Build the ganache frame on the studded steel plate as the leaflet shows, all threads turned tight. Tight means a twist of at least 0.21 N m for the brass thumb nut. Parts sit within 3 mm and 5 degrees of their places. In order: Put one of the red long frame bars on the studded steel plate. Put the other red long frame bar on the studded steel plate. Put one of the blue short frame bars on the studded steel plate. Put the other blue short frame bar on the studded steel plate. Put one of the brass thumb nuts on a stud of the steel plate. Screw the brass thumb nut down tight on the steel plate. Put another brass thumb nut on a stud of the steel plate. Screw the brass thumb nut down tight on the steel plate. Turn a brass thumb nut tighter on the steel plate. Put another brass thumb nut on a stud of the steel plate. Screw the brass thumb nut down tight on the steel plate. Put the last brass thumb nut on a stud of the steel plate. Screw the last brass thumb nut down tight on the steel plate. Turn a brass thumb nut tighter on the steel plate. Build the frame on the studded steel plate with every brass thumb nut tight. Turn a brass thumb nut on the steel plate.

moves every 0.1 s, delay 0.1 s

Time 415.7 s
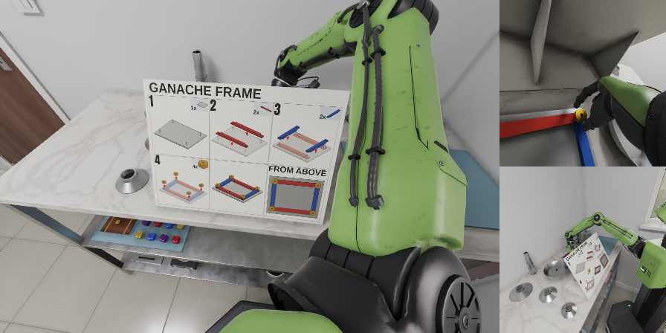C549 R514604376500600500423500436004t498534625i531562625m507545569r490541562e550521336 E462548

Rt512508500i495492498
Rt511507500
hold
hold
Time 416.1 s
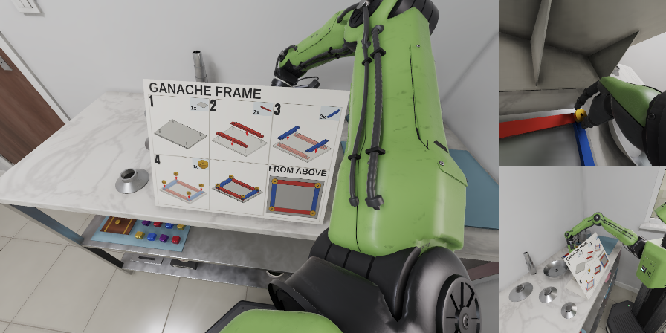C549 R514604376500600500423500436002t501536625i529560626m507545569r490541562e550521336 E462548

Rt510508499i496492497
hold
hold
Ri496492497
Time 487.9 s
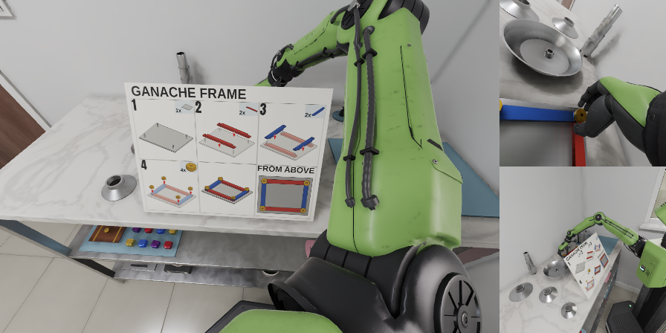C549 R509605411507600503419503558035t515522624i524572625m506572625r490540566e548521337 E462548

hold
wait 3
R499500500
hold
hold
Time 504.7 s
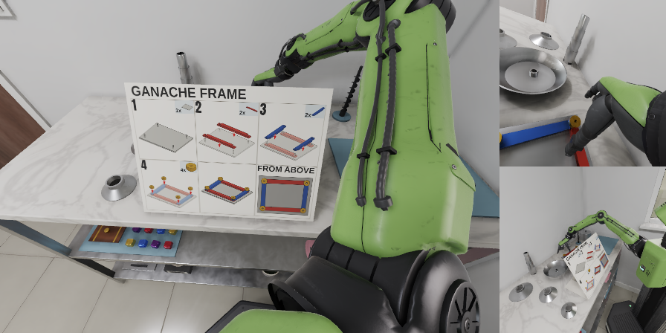C549 R509596410489599495431496573068t515490624i516604624m506543574r490540566e554519334 E462548

R493489481500486500500t500512500i500487500
R493489478501483500500t500514500i500486500
R494489477501483500500t500513500i500487500
R495490478501483501500t500502500i500498500
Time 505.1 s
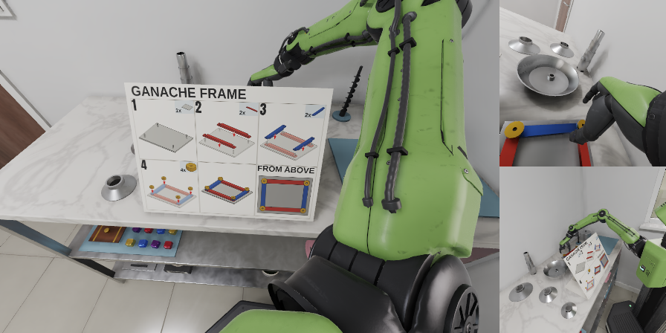C549 R507592403490599494418496558040t515509624i516586625m506543574r490540566e556517332 E462548

R496492479502483501500t500509499i500491499m500500499r500500499
R497497480503483501500t499500500i500497500m500501500r501500500
R499502481504483500500t500503500i500495500
R500506483504483500500t500506499i500493499
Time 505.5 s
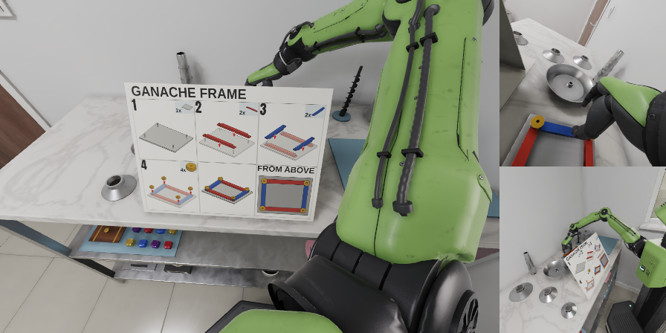C549 R505589394491599495407493535026t515518624i516576625m506543574r490540565e560515330 E462548

R500507484504484499500t502519496i502481496m500500497r500500498
R499506485503484498500t500503500i500497500m500499500r499500500
R498504485502483497500t500494501i499506501
R498501485502483497500m500500502
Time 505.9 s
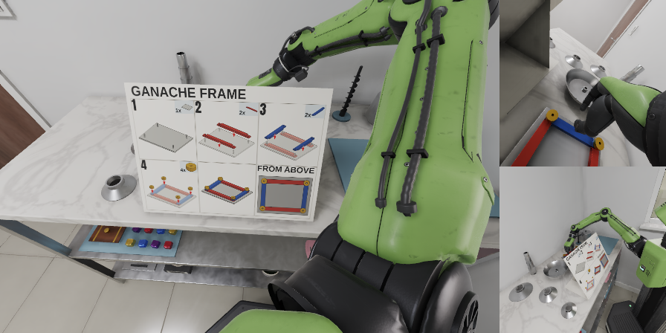C549 R505591388493600499401493510009t516530622i517564623m506544572r490540565e561516330 E462548

R498499485501483497500i499506501
R499498485500483497500
R499498485500483498500
R499501486500485498500
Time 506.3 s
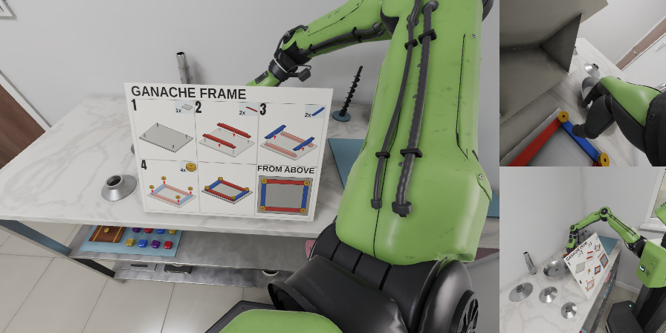C549 R504591381498600500401498485026t515519624i515575625m506544574r490540566e558514330 E462548

R499506488500488498500
R499510492500493499500
R500512496
R501511499500501500500
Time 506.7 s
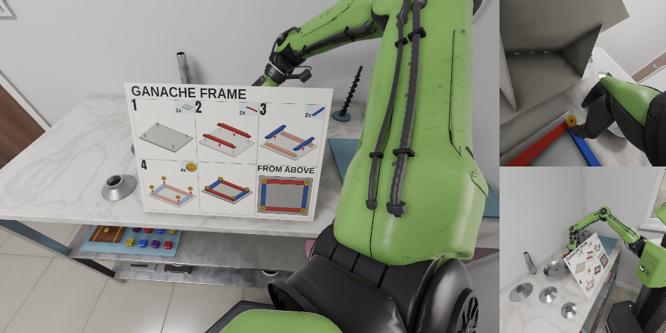C549 R504593376500600500406500467026t515518624i515576625m506544574r490540566e555513331 E462548

hold
hold
hold
hold
R499506500500503500500
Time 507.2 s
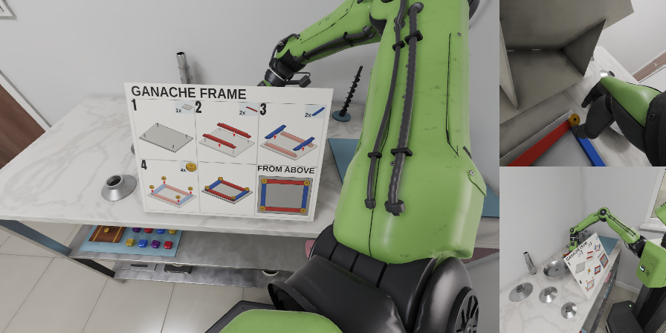C549 R504596376500600500405500468026t515518624i515576625m506544574r490540566e555515331 E462548

R499513500500505500500
R500514500500505500500
R500511500500504500500
R500508500500503500500
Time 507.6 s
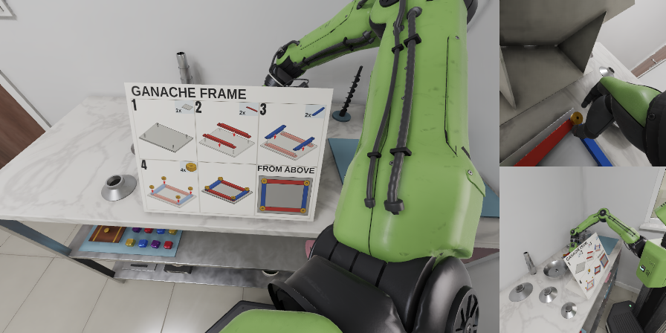C549 R504600376500600500404500473026t515518624i515576625m506544574r490540566e556516332 E462548

R500506500500503500500
R499505500
R499504500500501500500
R500502500500501500500
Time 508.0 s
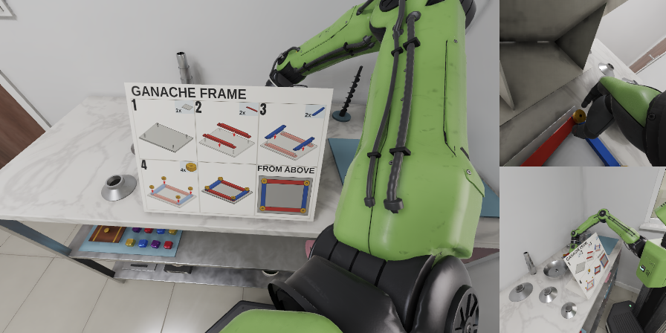C549 R504603376500600500403500477026t515518624i515576625m506544574r490540566e557517332 E462548

hold
hold
hold
Rt500505500i500495500
hold
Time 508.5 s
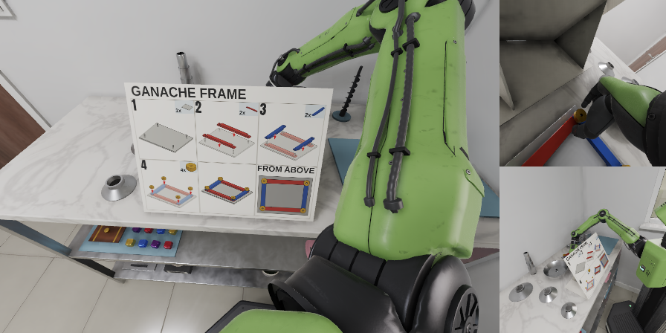C549 R504604376500600500402500478026t515518624i515576625m506544574r490540566e557518332 E462548

Rt500505500i500495500
Rt500504500i500495500
Rt500504500i500495500
Ri500495500
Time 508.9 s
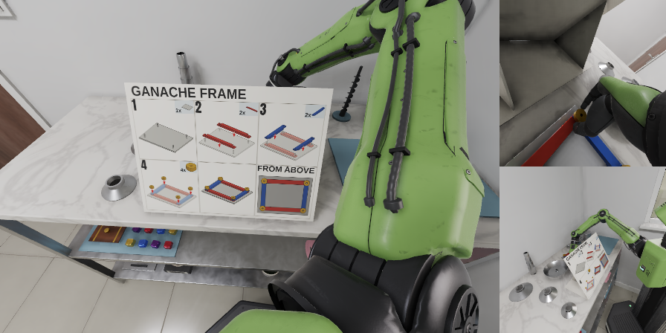C549 R504604376500600500402500478018t515524624i515570626m506544574r490540566e557518332 E462548

Rt500504500i500495500
Rt500504500i500499500
Rt500501500
Rt500503499i501494498
Rt500507498i501489497m500500497r500501498
Rt500511497i501486496r500500497
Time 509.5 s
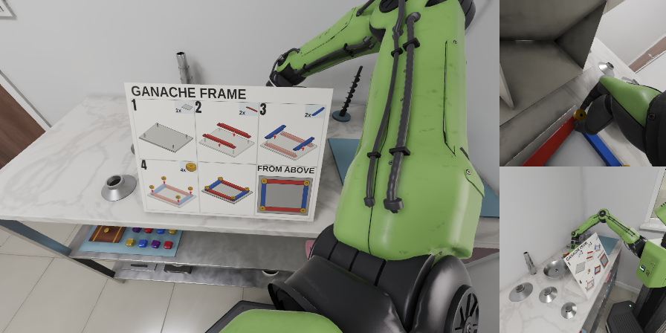C549 R504604376500600500402500478013t516527624i516567626m506544574r490540566e557517332 E462548

Rm500500497
R500500500t501510497m500500497r500500497
Ri502488497m500500497r500500497
Rm500500497
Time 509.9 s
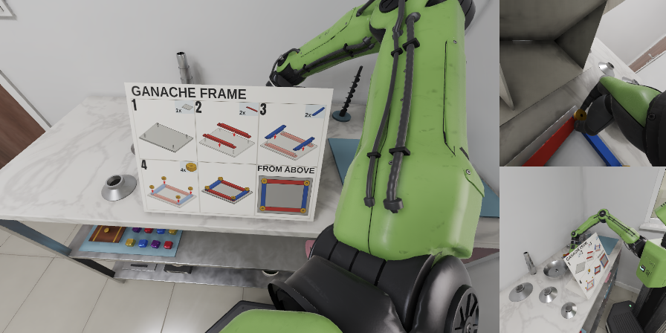C549 R504604376500600500402500478012t515528624i515565625m506544570r490540562e557518332 E462548

Rm500500497r500501497
hold
Rm500500497r500501497
hold
Rm500500497r500501498
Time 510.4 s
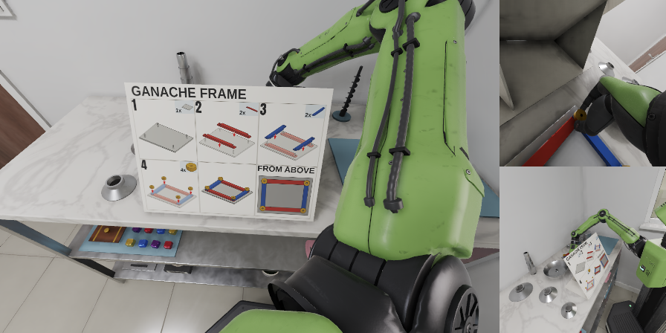C549 R504604376500600500402500478012t515528624i515565625m506544566r490541558e557518332 E462548

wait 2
Rt501506498i501494498m500500502r500499502
Rt500496500i500504500m500500503
Rt498495500i502505500m500500504r500499503
Rt492497500i507503500m500500503r500500503
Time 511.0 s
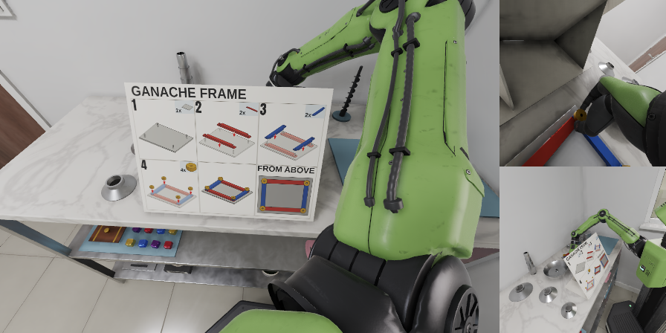C549 R504604376500600500402500478015t515526624i515567625m506544566r490541558e557518332 E462548

Rt487502500i513498500m500500503
Rt485507500i515493500r500500502
Rt489509500i510492500m500500502
Rt498510500i502491499r500499501
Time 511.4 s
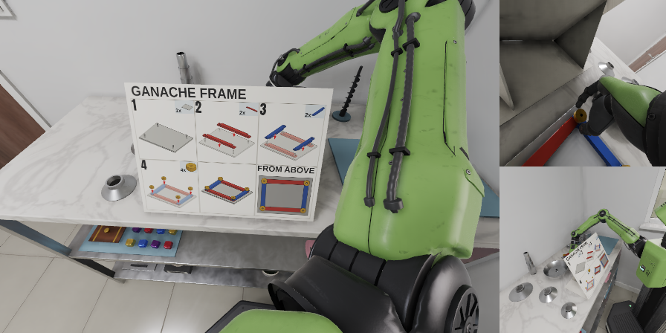C549 R504604376500600500402500478012t501528624i530565625m506544569r490541561e557518332 E462548

Rt506512500i495488498
Rt510512499i492487497m500500501r500500501
Rt511507499i494491497
Ri494492497m500500501r500500501
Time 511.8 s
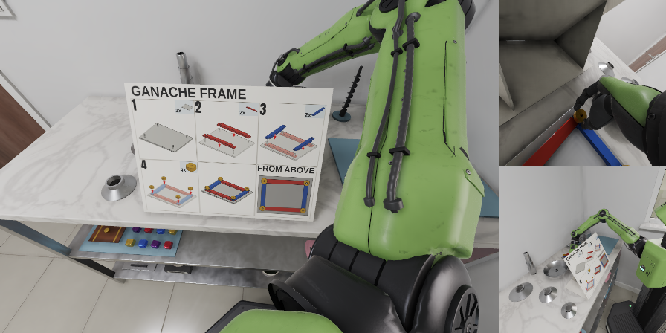C549 R504604376500600500402500478002t500535624i529559626m506544570r490541562e557517332 E462548

Rt511507498i494492496
Rt512507498i493492496
Rt513508497i493492496
Rt513509497i493491496
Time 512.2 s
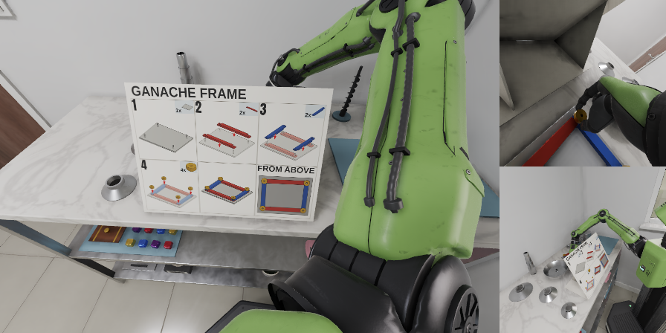C549 R504604376500600500402500478006t504532624i525562625m506544571r490541563e557518332 E462548

Rt513510497i494490497m500500501
Rt512512497i495489497
hold
Rt505498500i497501500
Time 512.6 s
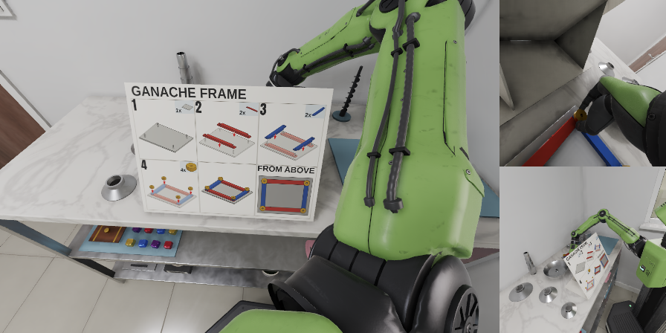C549 R504604376500600500402500478011t512529624i516565626m506544572r490541563e557518332 E462548

Rt504495500i499504500
Rt502495500i499504500r500500501
Rt496497500i504503500
Rt488501500i511499500
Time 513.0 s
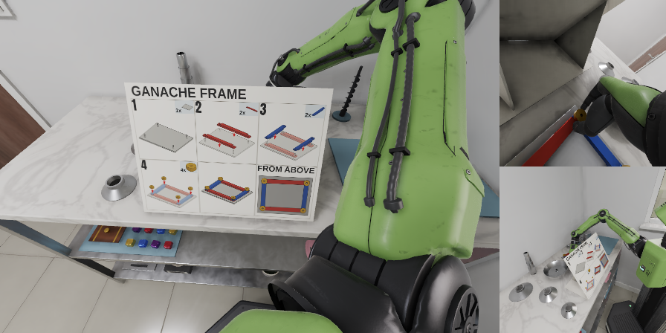C549 R504604376500600500402500478017t516524624i515569626m507544572r490540563e557518332 E462548

Rt483505500i515495500
Rt485508499i514492499
Rt493509499i506491499
Rt503511499i498489498
